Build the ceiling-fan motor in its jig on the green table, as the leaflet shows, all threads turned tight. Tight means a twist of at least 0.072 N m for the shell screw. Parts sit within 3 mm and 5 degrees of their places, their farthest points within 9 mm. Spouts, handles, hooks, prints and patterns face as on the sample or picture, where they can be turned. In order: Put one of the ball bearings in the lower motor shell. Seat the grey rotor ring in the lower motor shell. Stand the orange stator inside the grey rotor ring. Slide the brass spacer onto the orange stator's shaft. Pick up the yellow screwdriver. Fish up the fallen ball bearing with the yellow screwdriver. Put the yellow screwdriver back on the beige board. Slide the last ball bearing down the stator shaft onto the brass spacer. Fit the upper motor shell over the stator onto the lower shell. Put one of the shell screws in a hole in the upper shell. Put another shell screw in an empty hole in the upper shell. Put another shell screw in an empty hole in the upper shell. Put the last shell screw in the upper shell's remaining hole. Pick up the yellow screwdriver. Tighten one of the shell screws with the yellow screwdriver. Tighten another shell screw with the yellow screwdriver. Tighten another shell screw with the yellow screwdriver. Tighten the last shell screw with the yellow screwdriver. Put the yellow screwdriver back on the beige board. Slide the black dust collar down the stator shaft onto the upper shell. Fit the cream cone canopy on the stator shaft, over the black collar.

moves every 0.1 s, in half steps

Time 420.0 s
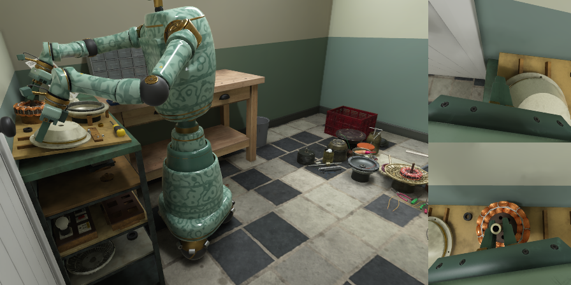C525 R302569520456579457425495566015e334527616 L352587447450582474455501590000e451550451

R506480498
R504484499
R504488499
R504488502
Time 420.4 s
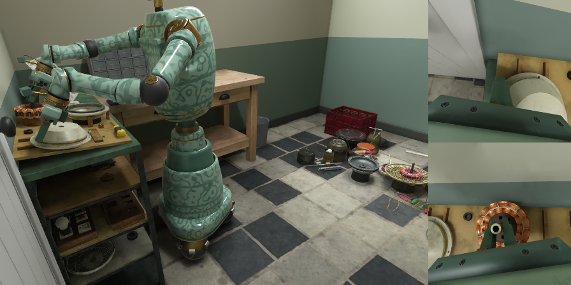C525 R302572520458579455425498566015e334529617 L352587447450582474455501590000e451550451

R506490500
R506492500
R506492500
R507494502
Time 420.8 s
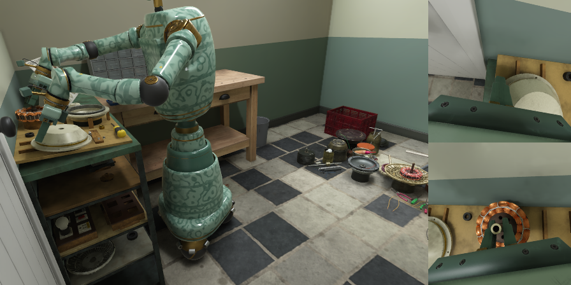C525 R302576519460581457426499567015e334530616 L351587447450582474455501590000e451550451

R508494501
R508494501
R507492502
R504492502
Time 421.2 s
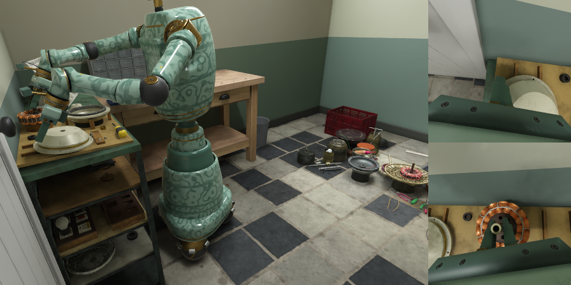C525 R302578520462583459426500568015e335531615 L352587447450582474455501590000e451550451

R506492500488500508500
R506490500
R507500505
R504506505
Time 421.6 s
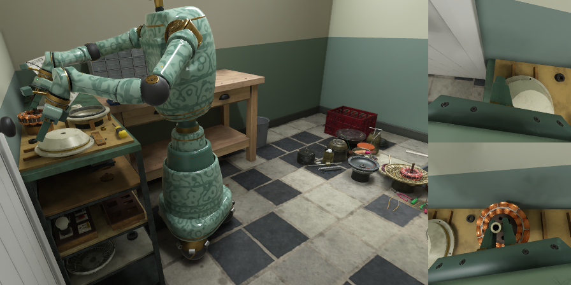C525 R303579519459579454426501568015e335533617 L352587448450582474455501590000e451550451

R503502503
R504496502
R501506502
hold
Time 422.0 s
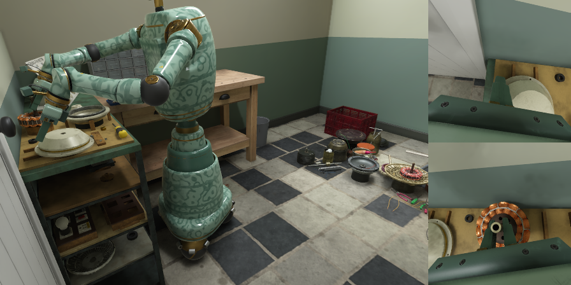C525 R302581519459579454426501568015e335534616 L352587448450582474455501590000e451550451

hold
R503498500
hold
R503500500501500502500
R502500499503500500500
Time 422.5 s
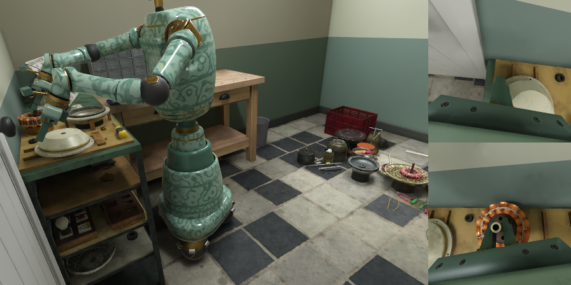C525 R302581519460580455426501568015e335534616 L352587448450582474455501590000e451550451

R500502500503500497500
R499502498505500496500
R499504498505500496500
R502504499503500497500
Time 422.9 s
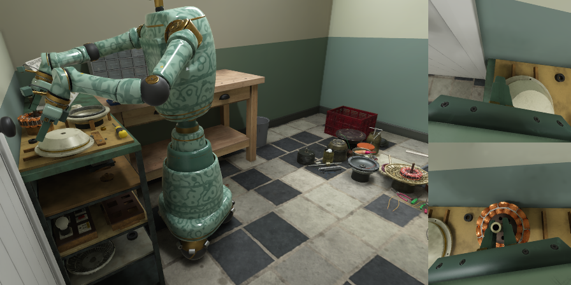C525 R302581519462582458426500567015e335533613 L352587448450582474455501590000e451550451

hold
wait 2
R501494502500500500500
hold
hold
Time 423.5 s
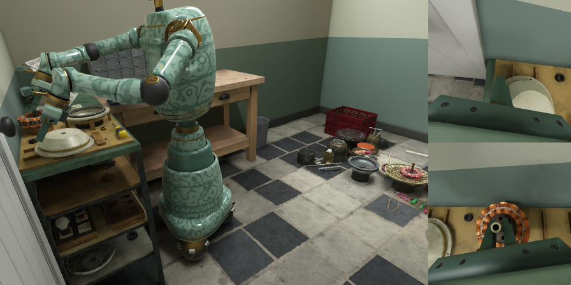C525 R302581519462583458426500567015e335533613 L352587447450582474455501590000e451550451

hold
R503492503
hold
hold
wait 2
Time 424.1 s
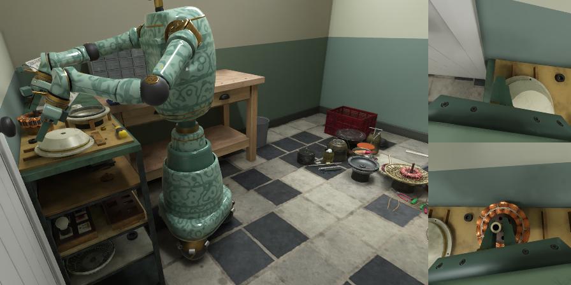C525 R302581519462582458426500567015e335533614 L352587447450582474455501590000e451550451

hold
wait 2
R501498502500500500510
R501498502500500500507
R504498502
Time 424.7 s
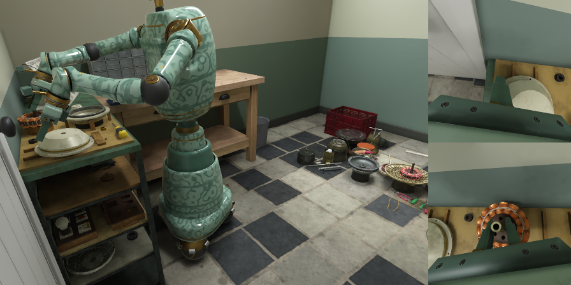C525 R302580519462582458426501567025e335533614 L352587448450582474455501590000e451550451

hold
hold
hold
hold
R496506498
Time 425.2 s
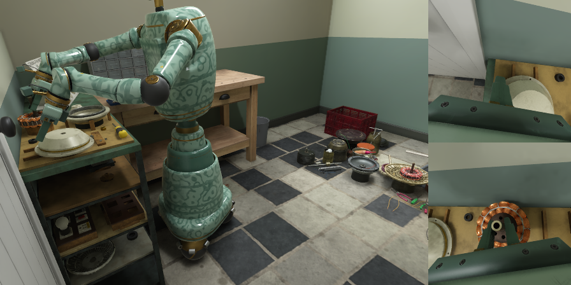C525 R302581519462582458426500567022e335533614 L352587448450582474455501590000e451550451

R493510495503500500500
R495508497
hold
hold
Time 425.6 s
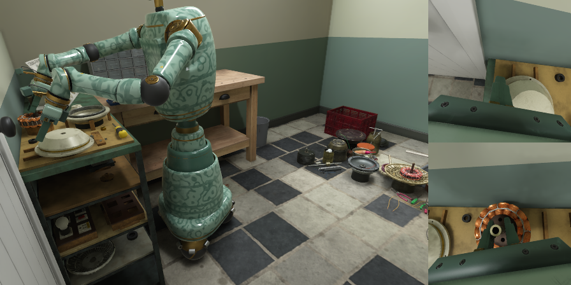C525 R301583518462583459426499567022e335533612 L352587447450582474455501590000e451550451

hold
R503498500500500500479
hold
hold
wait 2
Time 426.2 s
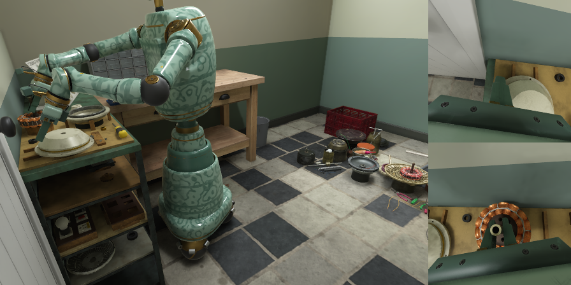C525 R301582518462583459426500567015e335533612 L352587448450582474455501590000e451550451

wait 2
R500496500
R501494502
R501488502
R501484502
R501478502
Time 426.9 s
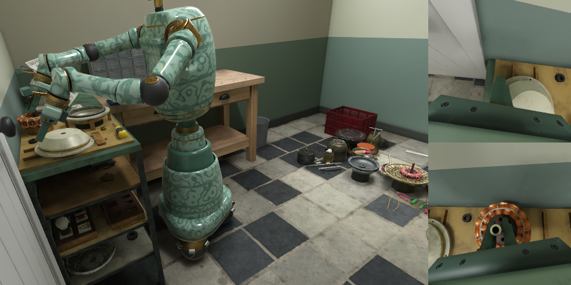C525 R301582518462583459426500567015e335533612 L352587447450582474455501590000e451550451

R504474502
R504476502
R503474503
R503474503
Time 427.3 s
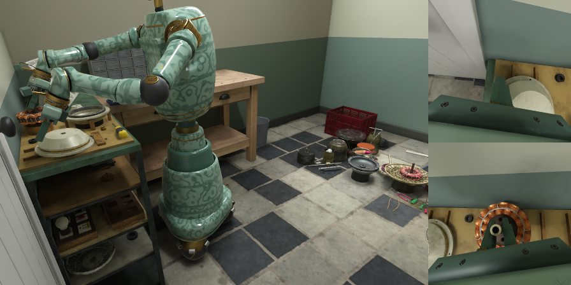C525 R301579518462583459426500567015e335531612 L352587447450582474455501590000e451550451

R503478503498500501500
R503480503
R503480503
R503480503
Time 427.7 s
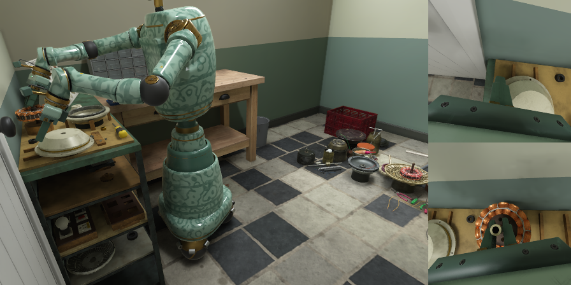C525 R301576518462583459426500567015e335530613 L352587447450582474455501590000e451550451

R504480502
R504480502
R504482502
R503480500
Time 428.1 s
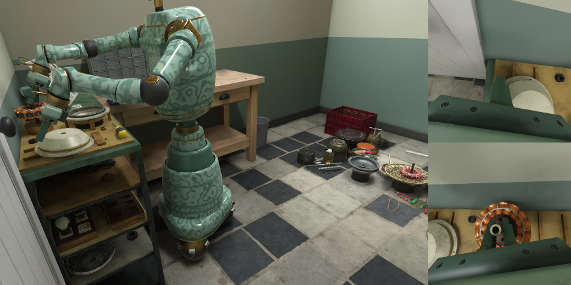C525 R301573518462583459426500567015e334529613 L352587447450582474455501590000e451550451

R501480502
R503480503
R503480503
R504480502
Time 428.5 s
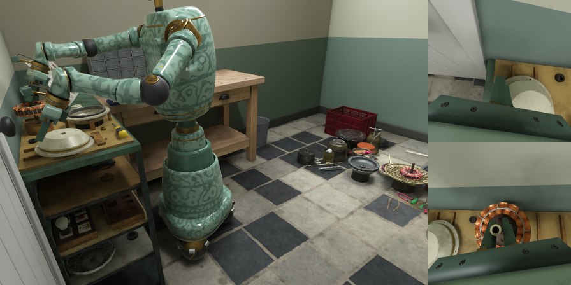C525 R301571518462583459426499567015e334528613 L352587447450582474455501590000e451550451

R504482502
R504484502
hold
hold
R504490502
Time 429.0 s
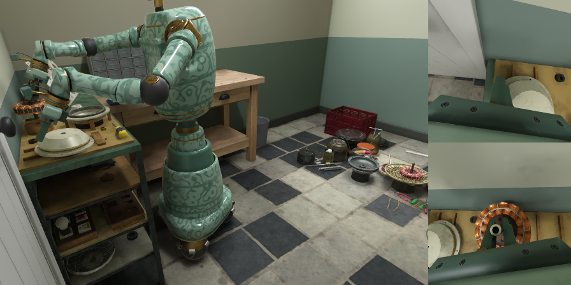C525 R301569518462583459426500567015e334527613 L352587447450582474455501590000e451550451

R511484504
R521476508
R537466512
R556462518
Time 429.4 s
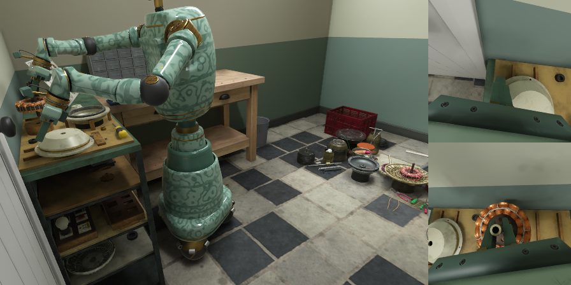C525 R304567519462583459426499567015e334525614 L352587447450582474455501590000e451550451

R572464522
R582472524
R586480526
R587488527
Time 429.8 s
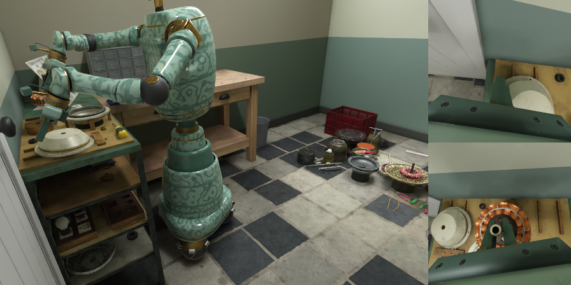C525 R321561525462583459426499567015e333521619 L352587447450582474455501590000e451550451

R586496528
R587504527
R582516524
R575526522
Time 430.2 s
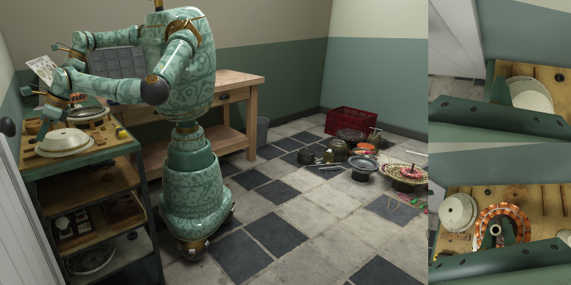C525 R339563530462583459426499568015e333520620 L352587447450582474455501590000e451550451

R560532520
R544534514
R528526510
R514514507
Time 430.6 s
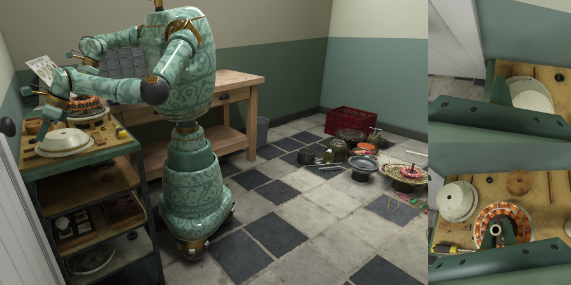C525 R348571533462583459426500567015e333524619 L352587447450582474455501590000e451550451

R507504505
hold
hold
hold
R503494500
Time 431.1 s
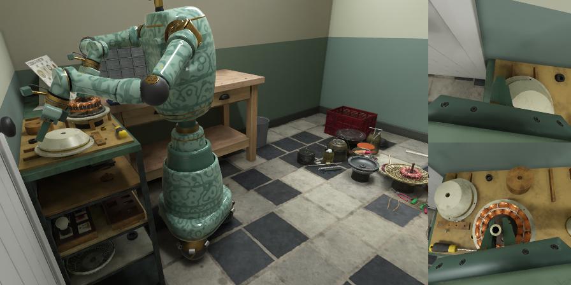C525 R349573534462583459426499567015e333525619 L352587447450582474455501590000e451550451

R504498499500500500500
R506502500
R504502502
R503502503
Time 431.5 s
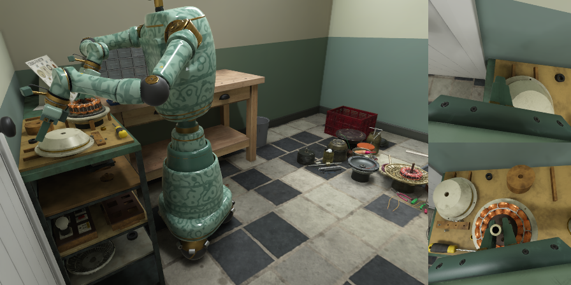C525 R349574533462583459426500567015e333526619 L352587447450582474455501590000e451550451

R503500503
R503502503
R501502502
hold
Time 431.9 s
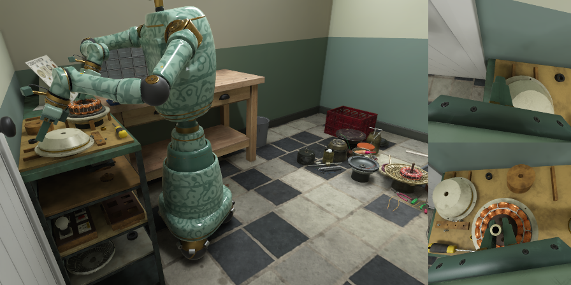C525 R349575533462583459426500567015e334527619 L352587447450582474455501590000e451550451

R501500502
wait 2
R501504502
R501510502
R501518502
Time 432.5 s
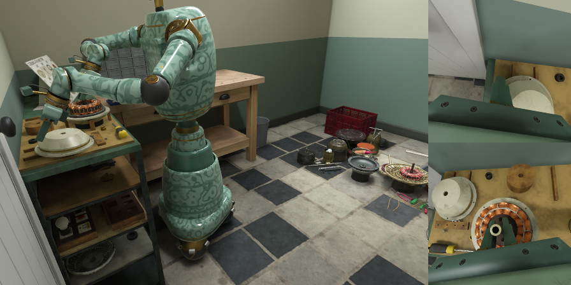C525 R349576533462583459426500567015e334528619 L352587448450582474455501590000e451550451

R501524502
R501528502
R500530500
R500530500502500499500
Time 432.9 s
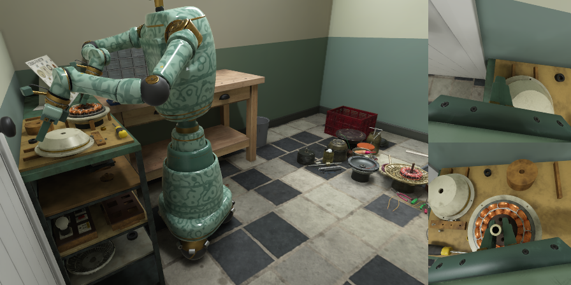C525 R349580533462583459426500567015e334531619 L352587448450582474455501590000e451550451

R500528500
R501528502
R500532500
hold
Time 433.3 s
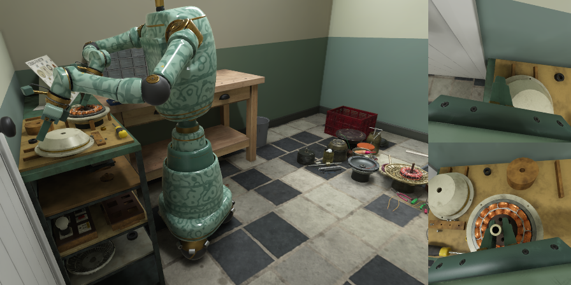C525 R349582533462583459426500567015e334532619 L352587448449582474455501590000e451550451

hold
R501516502
R501500502
R501498502
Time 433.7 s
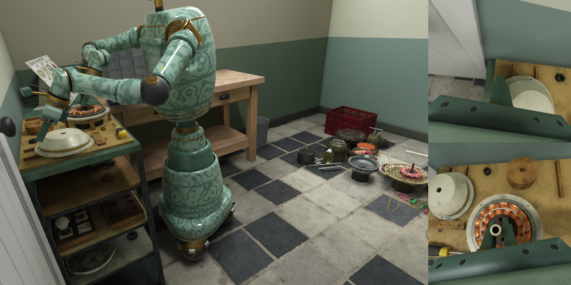C525 R349582533463583459426500567015e334532619 L352587447450582474455501590000e451550451

hold
hold
hold
R501494502500500500500
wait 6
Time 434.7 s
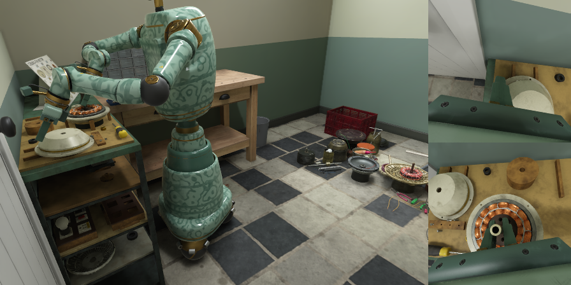C525 R349582533463583459426500567015e334532619 L352587447450582474455501590000e451550451

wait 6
R501498502500500500524
hold
hold
hold
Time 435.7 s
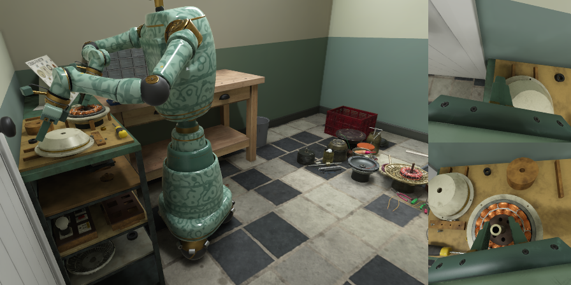C525 R349582533463583459426500567039e334532619 L352587448450582474455501590000e451550451

hold
R504500502
R507490505
R509476508
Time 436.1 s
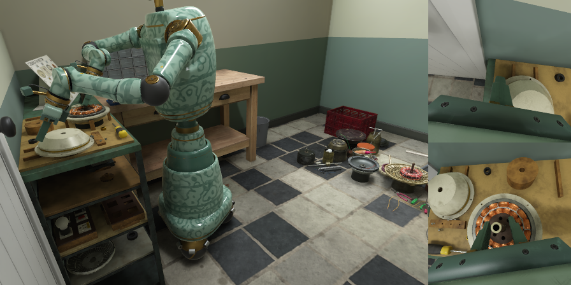C525 R350580534463583459426500567039e334531619 L352587448450582474455501590000e451550451

R509456508501502502500
R509436508500506500500
R508420503500512500500
R510412499500516500500
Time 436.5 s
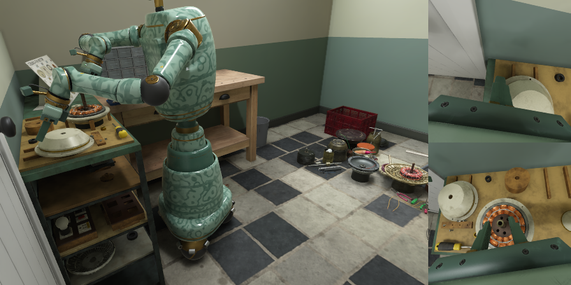C525 R352566535460583462430500572039e333521617 L352587448450582474455501590000e451550451

R516408491500522500500
R525414483500526500500
R539436474500526500500
R550472466500526500500
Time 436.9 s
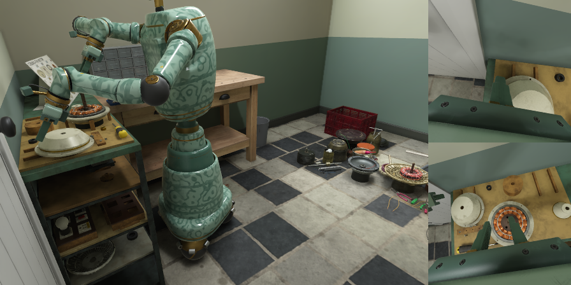C525 R357551532454583469443500582039e336502605 L352587448450582474455501590000e451550451

R553510464500526500500
R552544462500526500500
R548568466500524500500
R543580473499524498500
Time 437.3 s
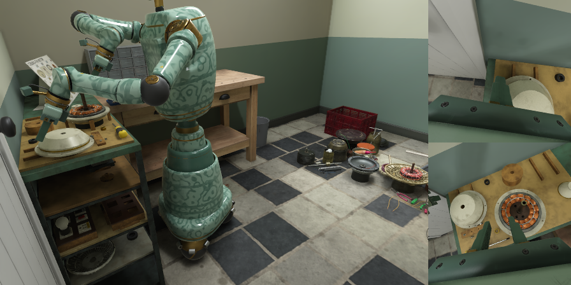C525 R369561523448583480462499593039e345497585 L352587447450582474455501590000e451550451

R537584478499524498500
R532588482500524500500e537548436
R531588484500522500500
R527586485499520498500
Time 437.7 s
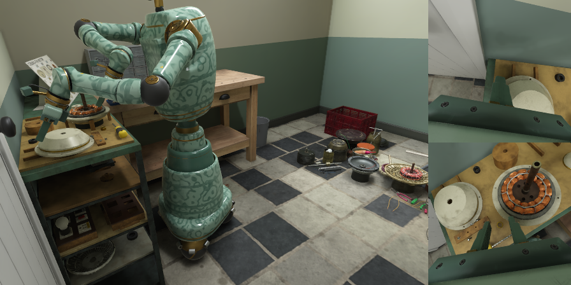C525 R376581519445583490480499598039e354506571 L352587447450582474455501590000e451550451

R522582489499518498500
R516572494500512500500
R510554496500506500500
R506534498
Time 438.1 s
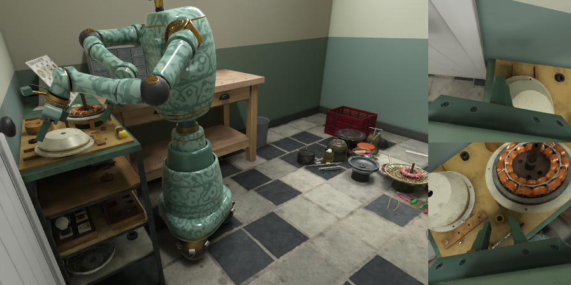C525 R379594518445583494488499599039e360517564 L352587447450582474455501590000e451550451

R504518499
R502506499500500500500
R500500500
hold
hold
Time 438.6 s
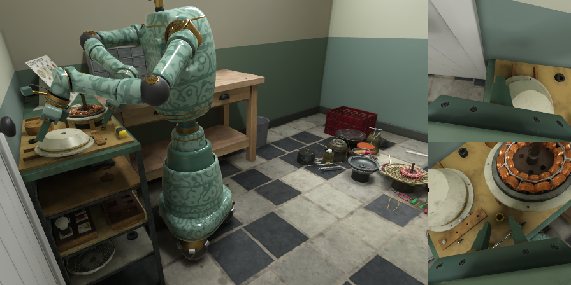C525 R379596517445583495488499599039e360518564 L352587447450582474455501590000e451550451

hold
R492514499
R482530497
R477536498
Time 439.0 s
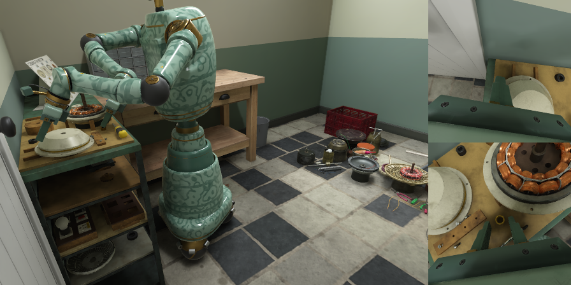C525 R377600517445583495488499599039e360521565 L352587447450582474455501590000e451550451

R479534497
R485524498e494528511
R492514499
R493508501
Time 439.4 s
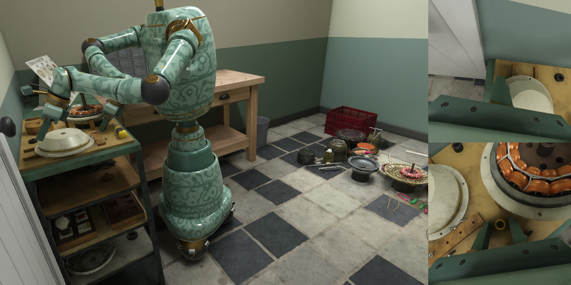C525 R374604516445583494488499599038e359526566 L352587448449582474455501590000e451550451

hold
hold
hold
R493512501500502500479
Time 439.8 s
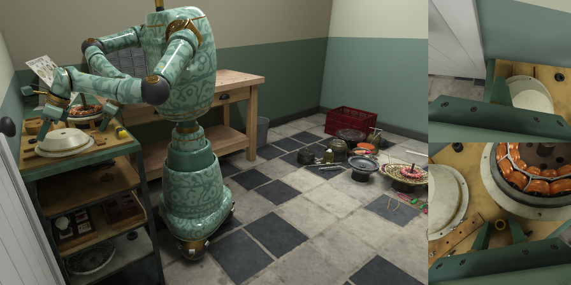C525 R374604516445583494488499599038e358526567 L352587448450582474455501590000e451550451

R490514501
hold
hold
hold
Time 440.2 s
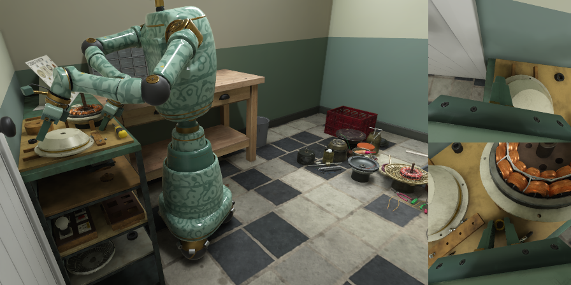C525 R373604516445583494488500599021e358526567 L352587448449582474455501590000e451550451

R494514500500500500494
hold
hold
R498512501
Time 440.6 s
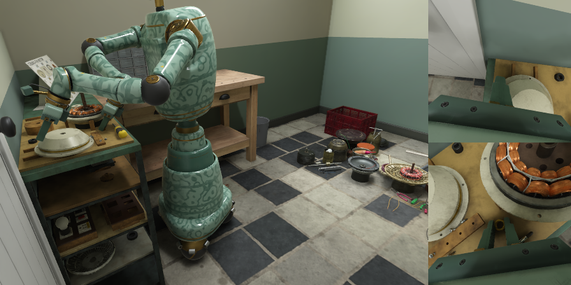C525 R373604516445583494488500599021e358526567 L352587448449582474455501590000e451550451

R503506500
R513496502
R524484503
R527466503500498500500
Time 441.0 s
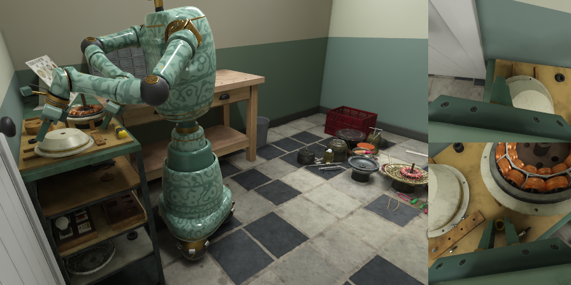C525 R376603517445583494488500599021e359525566 L352587447450582474455501590000e451550451

R522452504500496500500
R510438505500490500500
R497426508500484500500
R482422513500478500500
